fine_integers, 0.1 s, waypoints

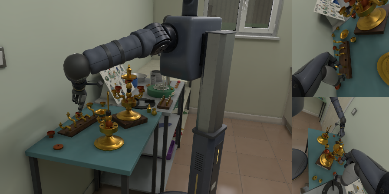R 373 -177 412, 0 0 -100, 28 96 0, 25, tips 15 19 124, 15 74 125, 6 44 74, -10 40 66, -21 40 59. L 475 319 157, 3 21 -98, -70 70 13, 9, tips 15 -30 124, 15 -64 125, 7 -43 74, -10 -40 66, -21 -39 60. Base. Camera -552 1018 656, 60 -73 -33, -76 -65 3
37290,-17679,41190,-4478,-31085,14,2457,1539,1928,12397,1484,7396,12534,644,4375,7404,-1018,4005,6622,-2122,3954,5943,47494,31885,15679,-11412,27960,2741,903,1544,-2989,12378,1531,-6435,12536,651,-4347,7405,-965,-4039,6640,-2141,-3900,5976,0,0,0

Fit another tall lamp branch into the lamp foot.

37333,-17597,41150,-4475,-31080,13,2424,1525,1915,12396,1471,7387,12534,641,4342,7342,-1024,4006,6589,-2093,3955,5962,52475,31866,15251,-6959,29065,1773,821,1581,-3054,12384,1499,-6270,12526,664,-4250,7336,-966,-4039,6644,-2167,-3963,5868,0,0,8
